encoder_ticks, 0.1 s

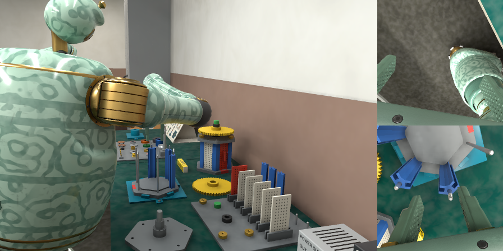R joints 88 6 -72 84 123 -131 -99, 499 17 196, 1 0 -100, -65 76 0, 46. L joints 150 80 -118 118 156 -133 87, 382 399 322, 0 1 -100, 0 -100 -1, 110. Torso joints 270. Base. Camera -400 -737 487, 82 54 -20, 55 -83 1
3047,2116,1227,3002,3446,552,926,46,3749,2959,710,3388,3820,533,3037,110,270,0,0,2048

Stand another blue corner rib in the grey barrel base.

3092,2196,1188,3054,3483,599,1117,42,3750,2959,710,3388,3820,533,3038,110,270,0,0,2048
